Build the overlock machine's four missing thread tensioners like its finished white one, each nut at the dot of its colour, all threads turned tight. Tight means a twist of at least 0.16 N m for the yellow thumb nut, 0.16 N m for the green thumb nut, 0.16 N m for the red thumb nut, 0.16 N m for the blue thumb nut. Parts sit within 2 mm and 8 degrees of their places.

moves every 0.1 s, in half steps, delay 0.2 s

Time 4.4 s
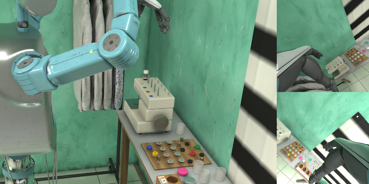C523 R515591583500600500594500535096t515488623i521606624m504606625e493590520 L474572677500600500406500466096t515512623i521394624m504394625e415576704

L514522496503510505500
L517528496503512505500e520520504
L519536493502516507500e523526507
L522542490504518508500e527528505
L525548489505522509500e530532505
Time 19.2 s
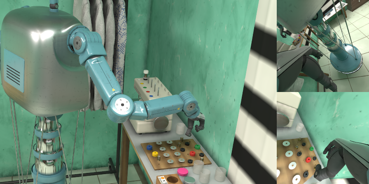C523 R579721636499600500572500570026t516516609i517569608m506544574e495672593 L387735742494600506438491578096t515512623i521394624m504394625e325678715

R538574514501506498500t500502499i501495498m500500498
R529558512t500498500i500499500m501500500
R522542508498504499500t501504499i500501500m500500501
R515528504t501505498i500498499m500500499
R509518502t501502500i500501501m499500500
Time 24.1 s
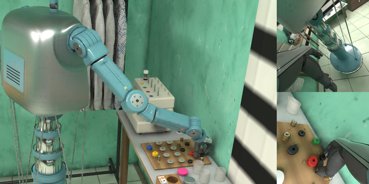C523 R590752642500600500576500565014t517526606i517568607m506543574e508676618 L387735742494600506438491578096t515512623i521394624m504394625e325678715

R503500500t500497501i500503502m500500502
R501500498t500495502i499504503
Ri499504502m500500503
Rt500498501
Rt500501500i500499500
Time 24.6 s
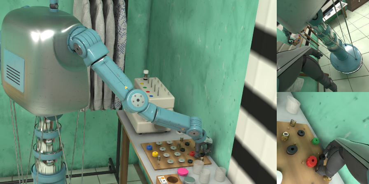C523 R591751642500600500576500565013t517527606i518566608m506543573e509676619 L387735742494600506438491578096t515512623i521394624m504394625e325678715

Rt500505500i500495500
hold
Rt500504500i501495500
Rt500500499i500499500
Ri500498499
Rt501503498i501495498m500500497
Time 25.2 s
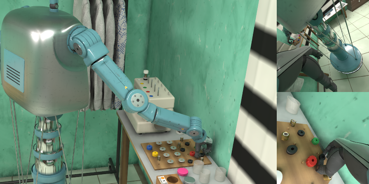C523 R591751642500600500576500565008t517530607i518563608m506543574e509676619 L387735742494600506438491578096t515512623i521394624m504394625e325678715

Rt500506498i501493497
Ri501494497m500500497
Rt500507497i501493497m500500497
R500498500t501507497m500500497
R500482500m500500497
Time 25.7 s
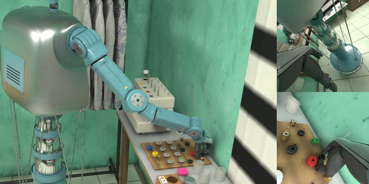C523 R591752642500600500576500565007t517530606i518562607m506543571e509676619 L387735742494600506438491578096t515512623i521394624m504394625e325678715

R500462500m500500497
R492438506
R480422514500498500500m500500497
R461416527502496501500
R447418539502494501500
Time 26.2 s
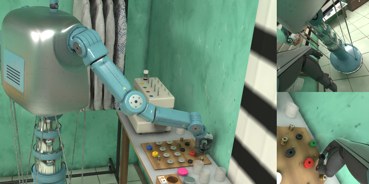C523 R590744643500600500576500565007t518531606i518562608m506543566e506676613 L387735742494600506438491578096t515512623i521394624m504394625e325678715

R439420548502492501500m500501498
R438420549
R435422550500494500500
R435422550500492500500
R436422548502492501500
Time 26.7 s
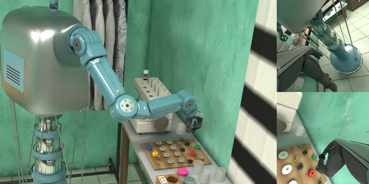C523 R577723652500600500573500569007t518531606i518562608m506544563e498676601 L387735742494600506438491578096t515512623i521394624m504394625e325678715

R436422548502494501500
R436422548502494501500e504498501
R436424548502494501500e512498510
R438428555502494501500
R439432563499492502500
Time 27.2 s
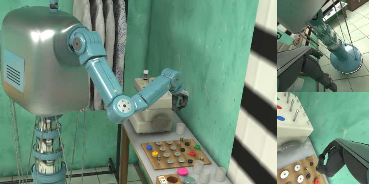C523 R560702665501600500569500572007t518531606i518562608m506544563e496675597 L387735742494600506438491578096t515512623i521394624m504394625e325678715

R443446574499492502500
R449462585502494501500
R459482589502496501500
R469496584502496501500
R477510564
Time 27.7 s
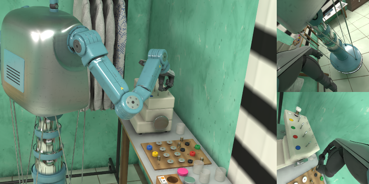C523 R544687682501600500565500576007t518531606i518562608m506544563e504674606 L387735742494600506438491578096t515512623i521394624m504394625e325678715

R487520544
R493522523
R497518510
R499512502
hold
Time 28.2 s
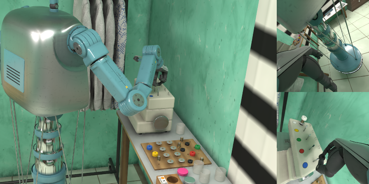C523 R539689697500600500563500577007t518531606i518562608m506544563e507677618 L387735742494600506438491578096t515512623i521394624m504394625e325678715

R501502498
hold
hold
R501502498
R503502497
R504504498
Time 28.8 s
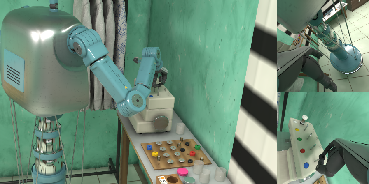C523 R539691697500600500563500577007t518531606i518562608m506544563e506678618 L387735742494600506438491578096t515512623i521394624m504394625e325678715

R503508500
R500510500
R498508499
hold
R500502500
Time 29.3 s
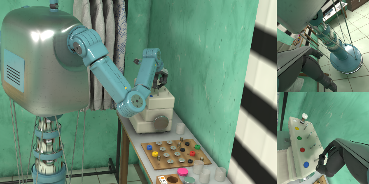C523 R539693697500600500563500577007t518531606i518562608m506544563e505678617 L387735742494600506438491578096t515512623i521394624m504394625e325678715

hold
hold
hold
R500518500
R500536500
R498544499
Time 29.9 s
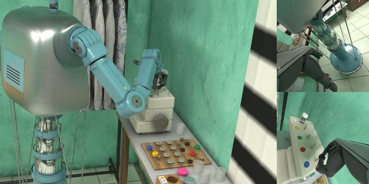C523 R539693697500600500563500577007t518531606i518562608m506544563e505678617 L387735742494600506438491578096t515512623i521394624m504394625e325678715

R500542500
R500530500
R500518500
hold
hold
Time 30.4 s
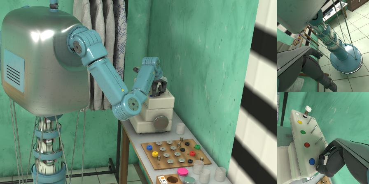C523 R539702697500600500563500577007t518531606i518562608m506544563e501681615 L387735742494600506438491578096t515512623i521394624m504394625e325678715

hold
Rt500503499i501496498
Rt500499500i500499500
Ri500501500
Rt500498500i500502500
Rt500497501i500502500
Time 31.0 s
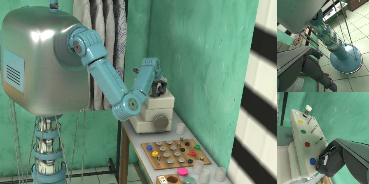C523 R539703697500600500563500577008t518531606i518562608m506544563e501681614 L387735742494600506438491578096t515512623i521394624m504394625e325678715

Rt500497501i500503500
Rt499496500i499505500m500499504
Rm500500506
Rm500501507
Rm500500506
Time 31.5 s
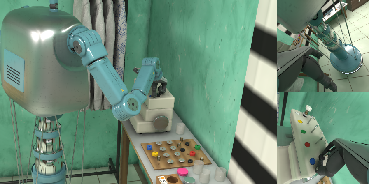C523 R539703697500600500563500577013t518527607i518565608m506544563e501681614 L387735742494600506438491578096t515512623i521394624m504394625e325678715

R500486500m500499505
R500460500
R502432491m500500502
R505416478500502500500e530478507
R514426452500506500500i500499500e521476484
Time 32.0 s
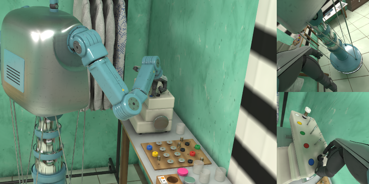C523 R539700697500600500563500577016t517525607i517569608m506543573e502680615 L387735742494600506438491578096t515512623i521394624m504394625e325678715

R524458421499510502500e498476449
R534496403499512502500e475482427
R539528404500512500500e457494427
R540554416498512499500
R540574431498514499500
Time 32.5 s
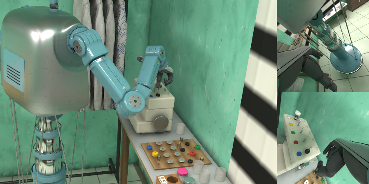C523 R544686682500600501568500573016t517525607i517568608m506544574e504675607 L387735742494600506438491578096t515512623i521394624m504394625e325677715

R538588446500514500500
R539596454500514500500
R538600458498514499500
R536600460498512499500
R533598460498512499500
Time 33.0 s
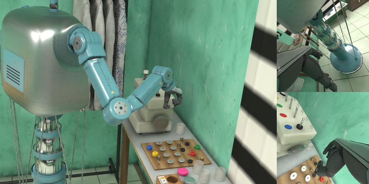C523 R554705665500600501576500565016t517525607i517568608m506544574e491678596 L387735742494600506438491578096t515512623i521394624m504394625e325678715

R536598460500514500500
R534592463500512500500
R531582466500510497500
R526566472500510497500
R518552479
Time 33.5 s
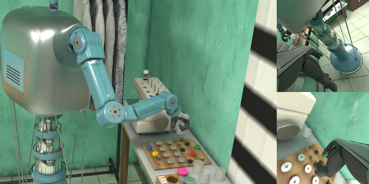C523 R564731654499600500583501556016t517525607i517568608m506544574e486682599 L387735742494600506438491578096t515512623i521394624m504394625e325678715

R512536486500504500500
R508522491
R505512494
R503506497
hold
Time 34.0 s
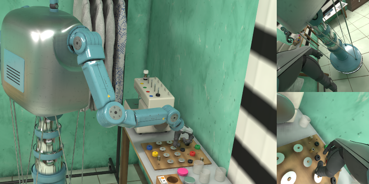C523 R568744649500600500586500551016t517525607i517568608m506544574e486684602 L387735742494600506438491578096t515512623i521394624m504394625e325678715

hold
hold
R505506509t500502499i500498499
R507512516t500504499i501496499m500500498
R505522512t500501499i500499499m500500501
R502528504t500501500m500500501
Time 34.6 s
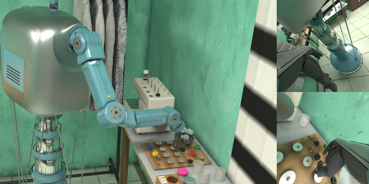C523 R569745649500600500586500551016t517525607i517568608m506544574e487684602 L387735742494600506438491578096t515512623i521394624m504394625e325678715

R499524502i500501501
R499518502t500500501i500501501
R500510500
hold
hold
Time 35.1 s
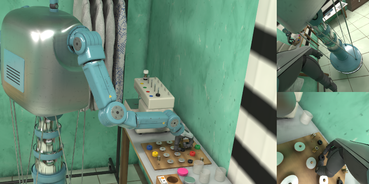C523 R569751651500600500586500551013t517527606i517567608m506544574e487685606 L387735742494600506438491578096t515512623i521394624m504394625e325678715

hold
Rt500505500i500495500
hold
Ri501495500
Rt500499499i500499499
Rt501500498i501497498m500500499
Rt501503498i501495497m500500497
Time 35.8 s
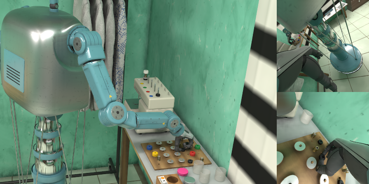C523 R570751651500600500586500551008t517531607i518564608m506544574e488685606 L387735742494600506438491578096t515512623i521394624m504394625e325678715

Rt501506497i501494497
Rm500500497
Rt500506498i501493498m500500497
Rm500500497
R500488500m500500497
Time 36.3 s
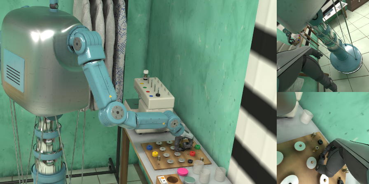C523 R570751651500600500586500551007t518531605i518562607m506544571e488685606 L387735742494600506438491578096t515512623i521394624m504394625e325678715

R500468500m500500497
R497444503500498500500
R489426509500496500500i501493496m500500497
R480412520500492500500
R469408531500490500500
